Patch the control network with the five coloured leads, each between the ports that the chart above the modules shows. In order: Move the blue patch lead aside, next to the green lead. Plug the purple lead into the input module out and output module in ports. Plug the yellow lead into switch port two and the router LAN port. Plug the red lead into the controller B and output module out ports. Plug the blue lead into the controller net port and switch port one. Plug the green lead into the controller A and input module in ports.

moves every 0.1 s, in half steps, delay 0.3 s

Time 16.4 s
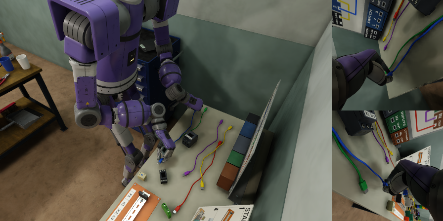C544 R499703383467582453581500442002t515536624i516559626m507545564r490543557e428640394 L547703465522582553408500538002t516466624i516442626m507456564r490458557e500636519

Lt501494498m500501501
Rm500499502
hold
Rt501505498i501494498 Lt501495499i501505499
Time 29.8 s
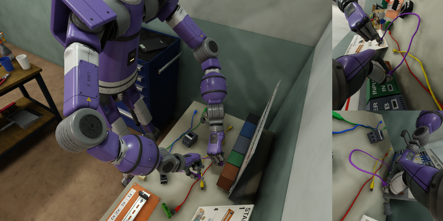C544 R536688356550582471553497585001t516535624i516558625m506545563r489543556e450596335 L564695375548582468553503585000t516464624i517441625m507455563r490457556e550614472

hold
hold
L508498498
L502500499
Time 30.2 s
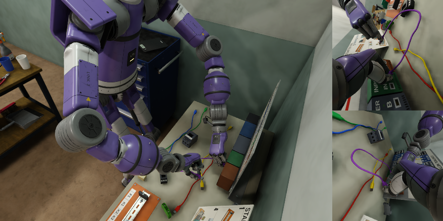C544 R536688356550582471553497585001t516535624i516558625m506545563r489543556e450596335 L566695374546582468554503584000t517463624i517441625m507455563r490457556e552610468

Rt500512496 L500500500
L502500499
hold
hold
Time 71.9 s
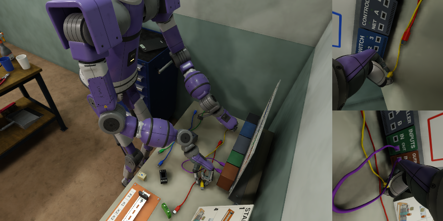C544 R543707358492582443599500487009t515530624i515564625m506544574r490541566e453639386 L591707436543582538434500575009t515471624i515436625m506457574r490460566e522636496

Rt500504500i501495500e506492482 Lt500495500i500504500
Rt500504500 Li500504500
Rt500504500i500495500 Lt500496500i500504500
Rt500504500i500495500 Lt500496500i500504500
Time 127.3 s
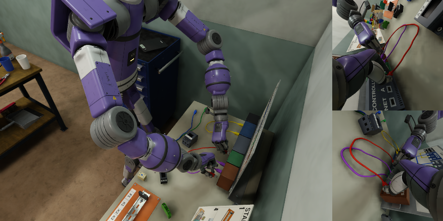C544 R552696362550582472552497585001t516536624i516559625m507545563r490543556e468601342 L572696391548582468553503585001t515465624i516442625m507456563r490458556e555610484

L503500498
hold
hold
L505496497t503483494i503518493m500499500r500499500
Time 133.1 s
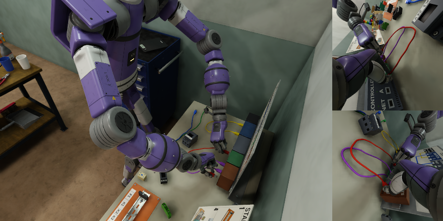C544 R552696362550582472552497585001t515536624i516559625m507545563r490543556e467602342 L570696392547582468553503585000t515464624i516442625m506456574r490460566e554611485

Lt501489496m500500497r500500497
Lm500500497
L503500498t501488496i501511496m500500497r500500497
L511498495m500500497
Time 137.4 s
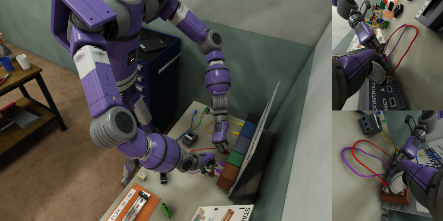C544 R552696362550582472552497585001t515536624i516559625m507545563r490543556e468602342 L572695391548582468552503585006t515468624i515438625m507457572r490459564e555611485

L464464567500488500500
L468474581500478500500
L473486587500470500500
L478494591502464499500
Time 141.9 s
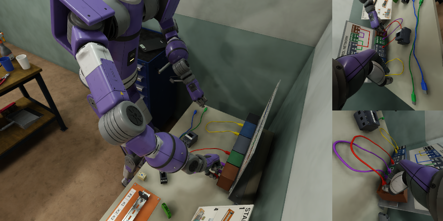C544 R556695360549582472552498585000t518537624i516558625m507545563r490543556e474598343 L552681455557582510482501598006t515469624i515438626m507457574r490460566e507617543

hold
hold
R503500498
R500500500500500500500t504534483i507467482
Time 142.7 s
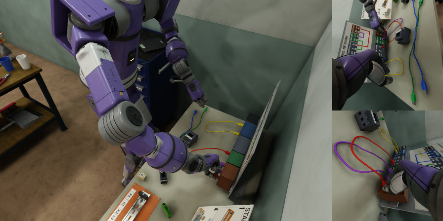C544 R555695360549583472552498585000t517537624i516558625m507545563r490543556e474598343 L552682454557582510482500598006t515469624i515438626m507457574r490460566e507617543

Rt502518493i503482493
Rt500499500i500499500
Ri500501500
Rt500499500i500501500
Rt500499500i500502500
Rt500498500
Ri500502499
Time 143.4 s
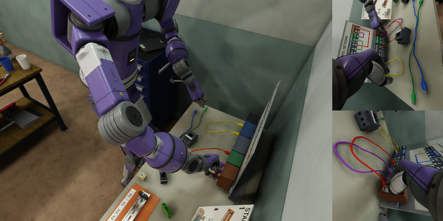C544 R555695360549583472552498585003t517535624i516560626m507545563r490543556e474598343 L552682454557582510482500598006t515469624i515438626m507457574r490460566e507617543

Ri500501499
R497502502499500498500t500498500i499500500m500499504r500499504
R493504504499502498500t499499500i500500501r500497506
R485508507499502498500t499499500r500498506
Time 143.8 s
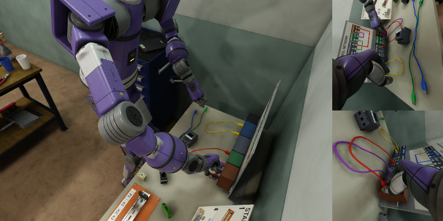C544 R555695360549583472552498585006t517533624i516562625m507545563r490543556e474598343 L552682454557582510482500598006t515469624i515438626m507457574r490460566e507617543

R480508510m500500502r500499504
R481506512m500500502r500500503
R491502505r500500503
Rm499500502
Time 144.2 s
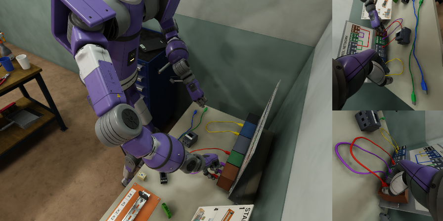C544 R554695361550582471553498585007t516532624i516563626m507544566r490540561e470601343 L552682454557582510482500598006t515469624i515438626m507457574r490460566e507617543

Rt499500500m499500502r500500502
Rm500500502
Rt499505500i500494500m500500505
Rm500500505
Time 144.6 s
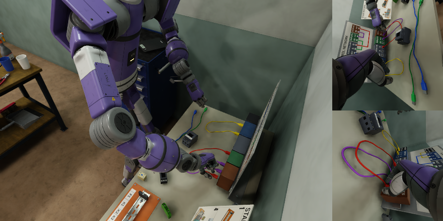C544 R552696362550582471553498585007t516532624i516563626m506544569r490540565e467603343 L552682454557582510482500598006t515469624i515438626m507457574r490460566e507617543

hold
Rt501503499i501494498m500500501
Rt501509497i502489496m500500498r500500498
Rt501511497i502488496m500500497r500500497
R502500499t501510497m500500497
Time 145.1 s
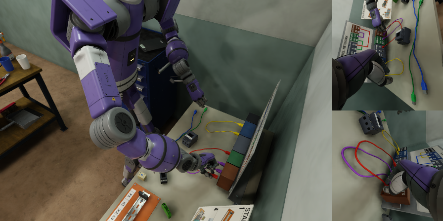C544 R552696362550582471553498585000t515536624i516558626m506544574r490540566e467603343 L552682454557582510482500598006t515469624i515438626m507457574r490460566e507617543

R507498496t501511496i502489496m500500497r500500497
R514496492t501510497m500500497r500500497
R519494486t500509497i501490497m500500497
R523492481m500500497r500500497
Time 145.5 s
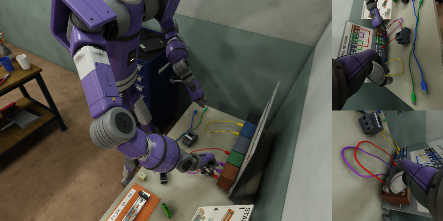C544 R552696362550582471553498585000t515537624i516554625m506544571r490540563e467603343 L552682454557582510482500598006t515469624i515438626m507457574r490460566e507617543

R526492477m500500497
R525494475t498508498i501492497m500500497r500501497
R519496481t498506498i501494498m500500497
R516498483t498505499i501497499m500501499r500502499
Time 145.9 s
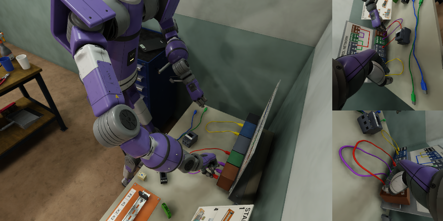C544 R553696362549582472552497585000t518537624i516554625m506544568r490540560e471601343 L551681455557582510482501598006t515469624i515438626m507457574r490460566e507617543

R507502489t497504499i500498499m500500501r500501501
R503504493m500500503r500500503
R500504496t497503499i499498499m500499504r500499503
R499504498i500497499r500499503
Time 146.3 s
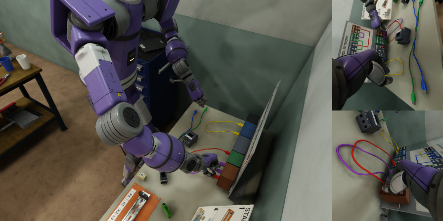C544 R554695361549583473552497585000t518536624i517553625m506544565r490541557e472600343 L551681455557582510482501598006t515469624i515438626m507457574r490460566e507617543

Rt499505499i501495499r500500501
Rt499506498i501494498m500500499
Ri501494498m500501498r500501498
Rt500505499i501495499
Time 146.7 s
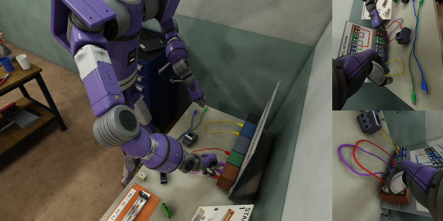C544 R553696361550582472553497585000t516537624i516555625m506544568r490541560e470601343 L552681454557582510482500598006t515469624i515438626m507457574r490460566e507617543

R500500500t500504499i501496499r500500499
Rm500500501r500499501
hold
Ri500495499
R500500500
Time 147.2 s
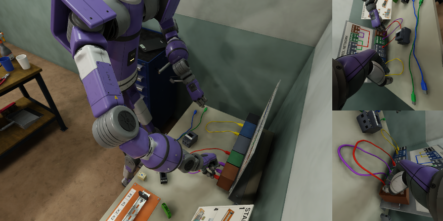C544 R553696362550582471553497585000t516536624i517554626m506544567r490542559e469602343 L552682454557582510482500598006t515469624i515438626m507457574r490460566e507617543

hold
Rt500506499i501495498
hold
Lt501502500i500498500
R501502497t499503499i500499499m500499502r500500502 L499504503500494500500
R502504496t499498499i499504499m500499504r500499504 L498510504500488500500
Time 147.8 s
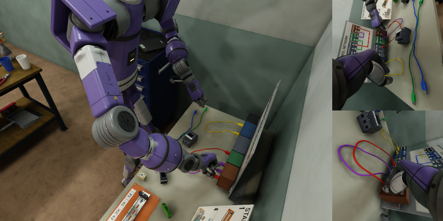C544 R553696362550582471553498585000t516536624i516554626m506544568r490541560e469602343 L552682454557582510482500598006t515469624i515438626m507457574r490460566e507617543

R501504497t499495500i499507500m500500505r500499505 L497516507500480500500t500501500
R499498498t499494500i499507500m500499503 L496520509501472502500
R491486505i499506500m500500502 L496522509500468500500
R483472510t500498500i500502500 L496524509500466500500
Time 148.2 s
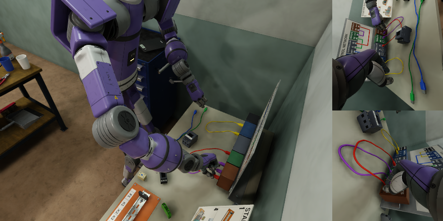C544 R553696361550582471553498585000t516537624i516556625m506543570r490541562e469602343 L552682455556582512478501598009t515471624i515436625m507456575r490460566e505619542

R466464514 L494526513502464499500
R454462517500502500500 L497524514502464499500
R450470519500512500500 L496522512500468500500
R452480518500522500500e401552519 L496520509500472500500
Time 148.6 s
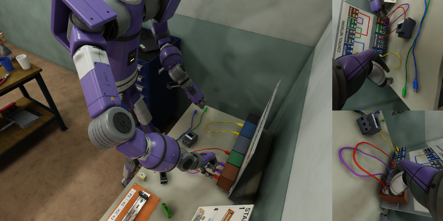C544 R551693362550582471553498585007t515531624i515562625m506543574r490540566e465601341 L551687458551582525456500590009t515471624i515436625m507456575r490460566e494626536

R455488514500528500500e409556532 L496520509500472500500
R463492513500532500500e421560546 L497522511500468500500
R466498514500536500500e431562556 L497524514502464499500
R469500514499538498500 L497524514502464499500
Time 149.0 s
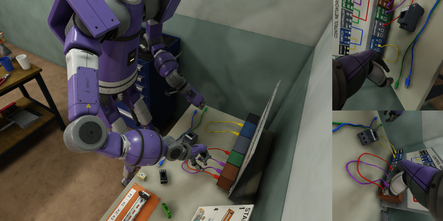C544 R541687366547582467560498580007t515531624i516562625m506544574r490540566e446608341 L550692461544582537436500577009t515471624i515436625m507456575r490460566e485631528

R467502515500540500500 L497524511500466500500
R468502517500540500500 L497522511500470500500e495512465
R470502516498538501500 L498518508500476500500e509508480
R470502516498538501500 L500512507500482500500e513506490
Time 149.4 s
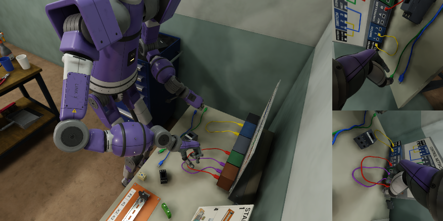C544 R533686369537582457578498562007t515531624i516562625m506544574r490540566e431620352 L548697464533582547418500558009t515471624i515436625m507456575r490460566e478635519

R468502517498538501500 L500508504500488500500e510504494
R468502517497538499500
R470502516497538499500
R470502516500538500500
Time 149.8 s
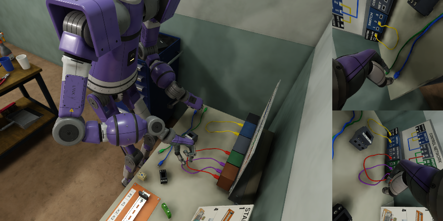C544 R525686371522583448593499537007t515531624i516562625m506544574r490540566e423629366 L548701466524582552409500541009t515471624i515436625m507456575r490460566e478637513

R470502516500538500500
R469502514498538501500e497518560
R469502514498538501500
R470502516500538500500
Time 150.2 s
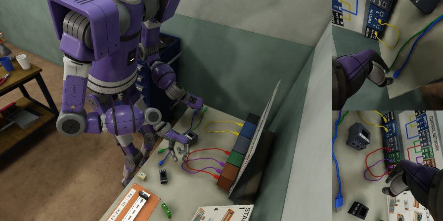C544 R519686374508582444599499512007t515531624i516562625m506544574r490540566e419635380 L548702466522582553408500539009t515471624i515436625m507456575r490460566e479637513

R469502514501538502500
R470504512499536503500
R471508513498536501500
R471516513498538501500e514506531
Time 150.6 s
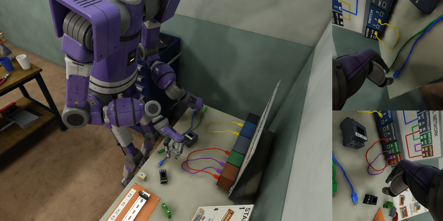C544 R510687378490582444598499480007t515531624i516562625m506544574r490540566e418638394 L548702466523582553408500539009t515471624i515436625m507456575r490460566e479637513

R472532512499534503500e518506510
R479552508500526500500e521506496
R484560505500518500500e520504490
R492550502e516504492
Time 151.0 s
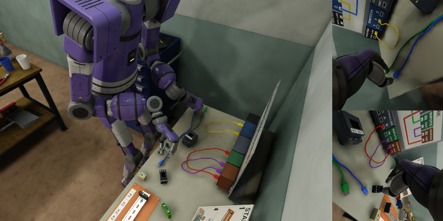C544 R503689381474582449588499453007t515531624i516562625m506544574r490540566e420639404 L548702466523582553408500539009t515471624i515436625m507456575r490460566e479637513

R498534501e510502496
hold
hold
R500500500
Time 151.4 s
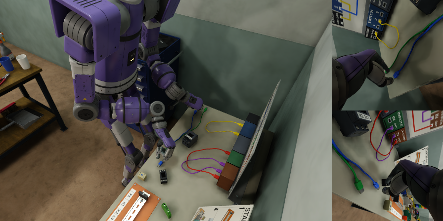C544 R499700382466582453581500441007t515531624i516562625m506544574r490540566e424640403 L548702466523582553408500539009t515471624i515436625m507456575r490460566e479637513

hold
R500504500t500498500i499502500 L499504498
R499512503500502500500 L498512497
R500518504 L498518497
R499518503500502500500i500501500 L498518497500502500500
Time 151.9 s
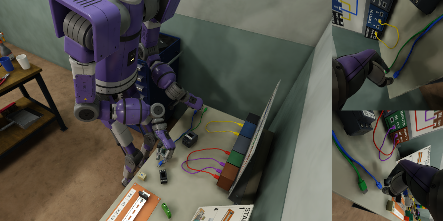C544 R499702382466582453581500441007t515531624i516562625m506544574r490540566e425640403 L548702466523582553408500539009t515471624i515436625m507456575r490460566e479637513

R501518502 L499516498
R500516500 L499514498
R500512500 L500512500
hold
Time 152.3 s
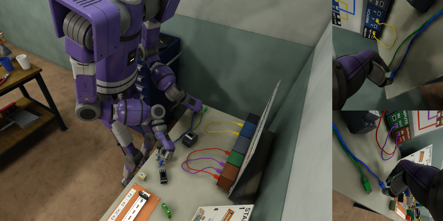C544 R499705383466582454580500440010t515529624i515564625m506544574r490540566e426641404 L547705466523582553408500540009t515471624i515436625m507456575r490460566e479638512

hold
hold
Rt500505500i500495500 Lt500496500i500505500
hold
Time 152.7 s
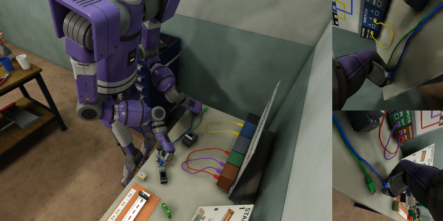C544 R499708383465582454580500440010t515529624i515564625m506544574r490540566e427641404 L547707466523582553408500540009t515471624i515436625m507456575r490460566e479638511

Rt500505500i500495500 Lt500496500i501506500
Rt500505500i500495500 Lt500496500i501506500
Rt500502499i500497499 Li500502500
R500498500t501507497i501493497m500500499r500500499 Li500504498m500500499r500500499
R500492500t501512495i502488495m500500497r500500497 L500494500t500492497i501509496m500500497r500500497
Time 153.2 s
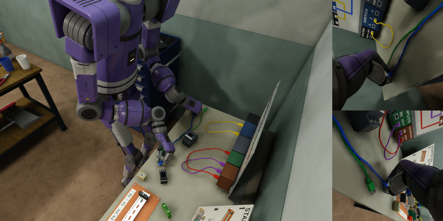C544 R499707383466582454580500440003t515533625i516560626m506544574r490540566e427641404 L547707466523582552408500540003t515468624i516441626m507456575r490460566e479638511

R500484500t501514495i502487495 L500484500t501487495i502515494
R500470500m500500497r500500497 L500468500m500500497r500500497
R500452500500498500500t502513496m500500497r500500497 L502452499500502500500t501487496m500500497r500500497
R504430500500492500500m500500497 L505430497500506500500m500500497r500500497
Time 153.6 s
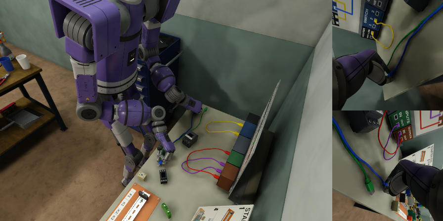C544 R499706383466582454580500440001t515535624i516558625m507544572r490540564e426641404 L547706466523582552408500540002t515467624i516443625m507456573r490460564e479638511

R510414496500488500500m500500497r500500497e483494480 L509414495502512499500m500500497r500500497e507490531
R523410491500482500500e497496472 L523410488502520499500
R542414484498478501500m500500497r500501497e512500467 L542416477500526500500t502487496m500500497r500499497
R563440476498474501500 L566440466500530500500
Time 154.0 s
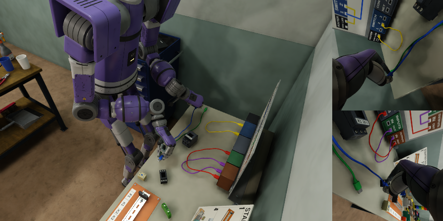C544 R500696383467582453582500442001t515535624i516558625m507544569r490540561e423640403 L548696465524582552409500542001t515466624i516443625m507456570r490460561e478636514

R581462467500470500500m500500497 L584462458500534500500m500500497r500499498
R586478468500468500500m500500497r500501499 L588478456500536500500
R586482475500468500500 L584482458500536500500m500500497r500499499
R576486491500468500500 L566486466498536501500
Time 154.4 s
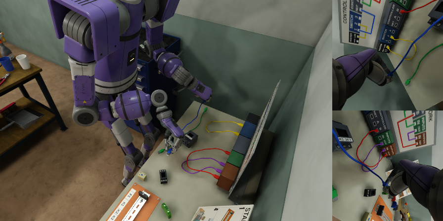C544 R511678378476582447591500459001t515535624i516558625m507544566r490541557e426640396 L559678459535582546420500561001t515466624i516443625m507456566r490459557e487636519

R568488508502466499500m500501499r500501499 L552488473498536501500
R558490525502464499500 L535492481500536500500
R551492537500464500500 L524496485500536500500
R547494546500464500500e528496480 L517498490498536501500
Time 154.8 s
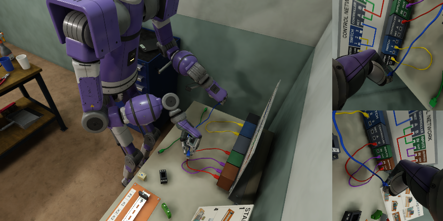C544 R529675374489582443598500482001t515535624i516558625m507544563r490542556e437640388 L576675450546582535440500580001t515466624i516443625m507456563r490458556e505634520

R546496549502464499500e528494480 L514498492498536501500
R544500548502464499500 L509502492498538501500
R540504546502464499500 L509504492498536501500
R539510544502464499500 L509510492498536501500
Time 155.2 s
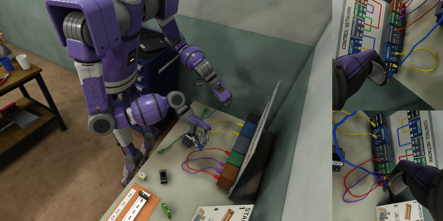C544 R541673383505582443600500510002t515535624i516558625m507545562r490543556e443639384 L581674447554582521464499593001t515466624i516443625m507456563r490458556e516628526

R540512539502464499500 L510512489498538501500
R537518538502462499500 L508518490498538501500
R536522536502462499500 L506522491498536501500
R535526535502464499500 L505524490498536501500
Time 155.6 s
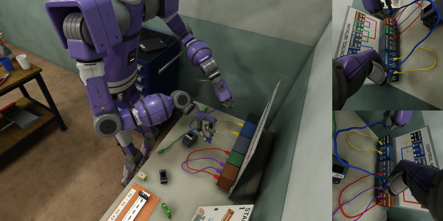C544 R549674392519582446595500532002t515535624i516558625m507545562r490543556e449638381 L583675444557582507487500599001t515466624i516443625m507456563r490458556e525620532

R533526531502466499500 L505524490498536501500
R528524527502468499500 L505524492498532501500
R523520521502474499500 L502520492498526501500
R520520518502478499500 L499518491498522501500
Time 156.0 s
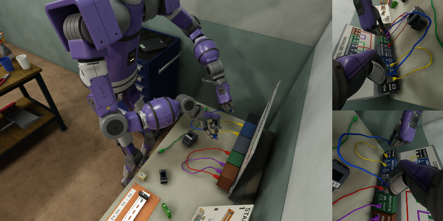C544 R559679401535582454580499560002t515535624i516558625m507545562r490543556e456635377 L585680441556582489519501598001t515466624i516443625m507456563r490458556e536611532

R518518515502482499500 L498516489498518501500
R515514509502486499500 L495514489499514503500t502486496i502512496m500499500r500499499
R512512509502488499500 L504510500501510502500
R512512509500488500500 L508508509503510501500
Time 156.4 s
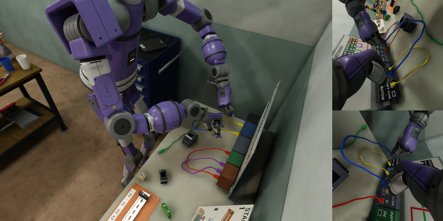C544 R564684406543582462567499574002t515535624i516558625m507545562r490543556e462632374 L585684439553582477537502593001t515466624i516443625m507456563r490458556e549601527

R512512509500488500500 L503510505503512501500
R517512508503488501500 L500510500501512502500
R525522503503488501500 L501510497501512502500
R535530495500488500500 L501510497501512502500
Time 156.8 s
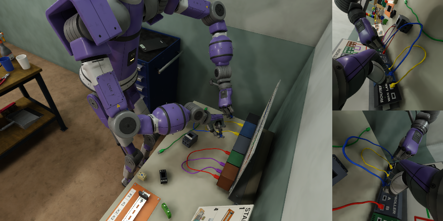C544 R567687408547582466561498579002t515535624i516558625m507545562r490543556e467630372 L586686438551582473543503590001t515465624i516442625m507455563r490457555e560589517

R537530487500492500500 L502508499500508500500
R532524483 L500504500500504500500
R524518485
R515510491
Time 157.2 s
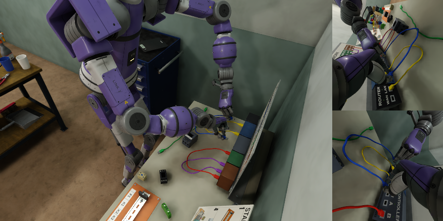C544 R574692408550582471553498585002t515535624i516558625m507545562r490543556e475626372 L587688438548582468552503585001t515465624i516442625m507455563r490457555e564585509

R509504495
hold
hold
hold
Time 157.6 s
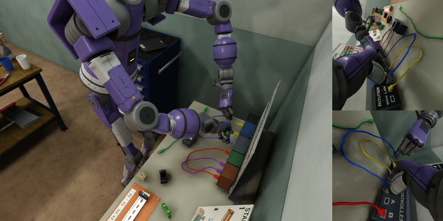C544 R578695406550582472553497585002t515535624i516558625m507545562r490543556e482622373 L587688438547582468553503585001t515465624i516442626m507455563r490457555e564585508

hold
R503502498
R509500495
R510500494
R509500495
R505500497
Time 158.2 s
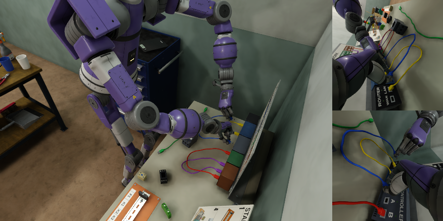C544 R579696405550582472553497585002t515535624i516558625m507545562r490543556e483622373 L587688438547582468553503585001t515465624i516442626m507455563r490457555e564585508

R503500498
R504498500
R506498499
hold
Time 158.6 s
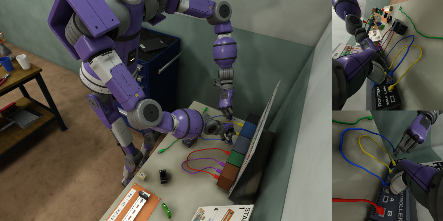C544 R581696404550582472553497585002t515535624i516558625m507545562r490543556e485620373 L587688438547582468553503585001t515465624i516442626m507455563r490457555e564585508

hold
hold
R502500496t503521492i504479491m500500501r500500501
R504498495t505532485i507469483
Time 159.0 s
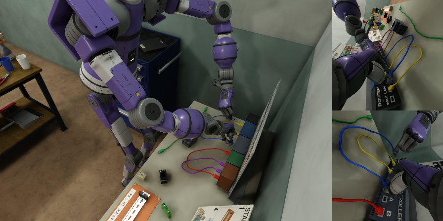C544 R581695404550582472552497585002t515535624i516558625m507545562r490543556e486619373 L587688438547582468553503585001t515465624i516442626m507455563r490457555e564585508

R506496494t505533484i507468482
R506498491t504532484
Rr500500499
R506500494
